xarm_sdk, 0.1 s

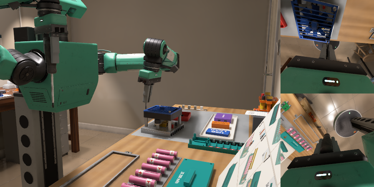R 333 -327 304, -1 0 -100, -95 32 1, 29. L 478 21 137, -18 1 -98, -7 -100 1, 8. Base. Camera 877 -852 309, -43 89 -15, 90 44 -1
right.set_servo_cartesian([333.4, -327.3, 304.1, 179.5, -0.4, -108.4])
right.set_gripper_position(222)
left.set_servo_cartesian([478.3, 21.2, 137.1, 179.7, 10.1, -4.0])
left.set_gripper_position(59)
base.move(0.0, 0.0, 0.0)

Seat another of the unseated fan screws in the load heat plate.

right.set_servo_cartesian([333.3, -327.3, 304.4, 179.4, -0.4, -108.4])
right.set_gripper_position(0)
left.set_servo_cartesian([478.9, 21.1, 134.3, 179.7, 10.1, -4.1])
left.set_gripper_position(4)
